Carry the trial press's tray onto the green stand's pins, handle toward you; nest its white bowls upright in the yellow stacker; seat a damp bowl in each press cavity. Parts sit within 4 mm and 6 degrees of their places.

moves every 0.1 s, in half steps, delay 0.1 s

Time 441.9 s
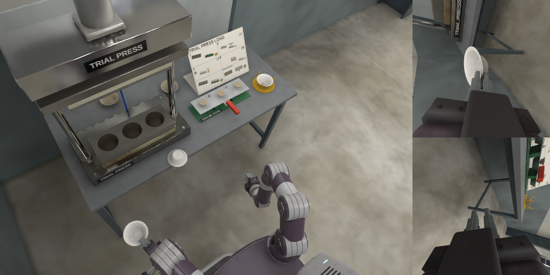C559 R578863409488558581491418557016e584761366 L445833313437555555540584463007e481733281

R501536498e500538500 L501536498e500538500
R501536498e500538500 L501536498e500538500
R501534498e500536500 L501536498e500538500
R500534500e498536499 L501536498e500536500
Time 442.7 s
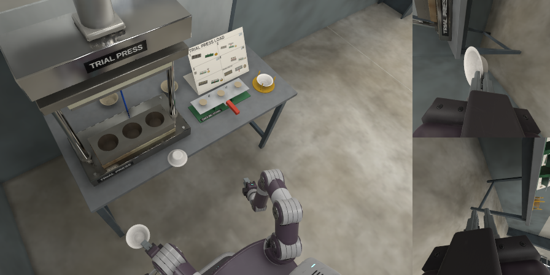C559 R578878409488558581491418557016e584776366 L445849313437555555540584463007e481747281

R501536498e500538500 L501534498e500536500
R501534498e500536500 L501532498e500534500
R501532498e500532500 L501532498e500534500
R500530500e500532500 L501532498e500534500
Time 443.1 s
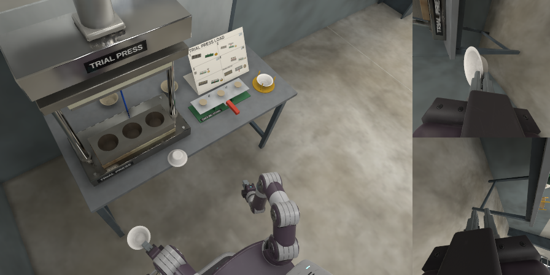C559 R578886409488558581491418557016e584783366 L445856313437555555540584463007e482755281

R500532500e498534499 L501532498e500534500
R501532498e500534500 L501532498e500534500
R501530498e500532500 L501532498e500532500
R501528498e500528500 L499528497e501530498
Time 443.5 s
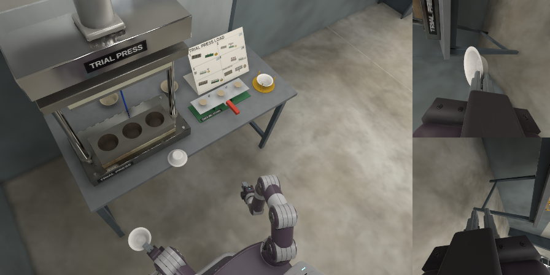C559 R578893409488558581491418557016e584791366 L445863313437555555540584463007e482762281

R500522500e499524497 L499522497e504524496
R501514498e500516496 L501514498e507516495
R501506498
Re498504499 L500502500e502504501
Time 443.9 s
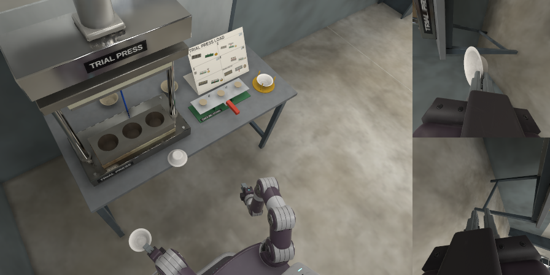C559 R578898409488558581491418557016e584796366 L445868313437555555540584463007e482767281

Le498502504
L501500498
hold
R499500497500500500506
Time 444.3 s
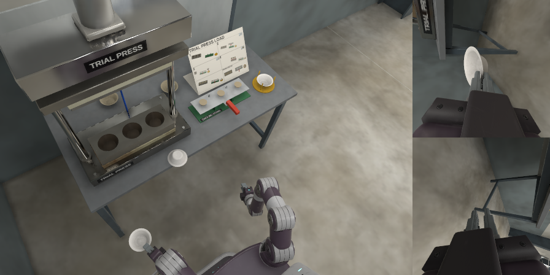C559 R578898409488558581491418557016e584796366 L445868313437555555540584462007e482768281

R497498501501502503500
R493498505501504507500
R486496511504506513500
R477494520506510523500
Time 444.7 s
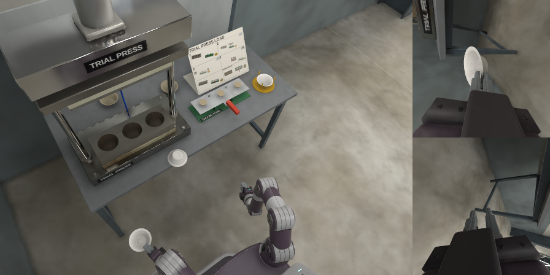C559 R576897410487556582497417556022e583797366 L445868313437555555540584463007e482768281

R466490528508514533500
R454486533509516545500
R445484533510516552500
R441482533508516555500
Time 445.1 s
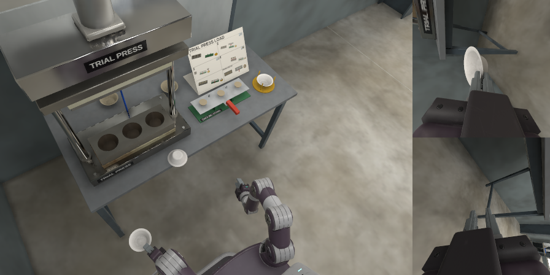C559 R569896416482547586524417550022e579799366 L445868313437555555540584462007e482768281

R437480531506516559500
R437478529507514562500
R436476521505510561500
R433474518504508563500
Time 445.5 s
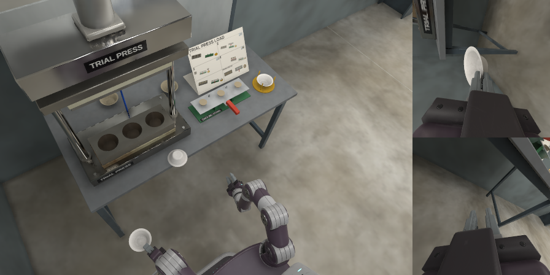C559 R555892423474532591563434541022e572804365 L445868313437555555540584462007e482768281

R434474516502506564500
R434474512502502564500
R434472507501500565500
R434470503498498566500
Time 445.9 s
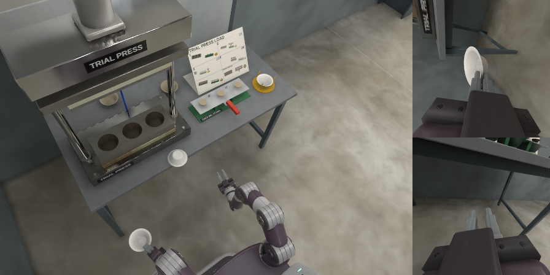C559 R539886427465514593589475537022e564810363 L445868313437555555540584463007e483768281

R434470498496496565500
R434470494495494564500
R436468490494490566500
R437468487491488567500
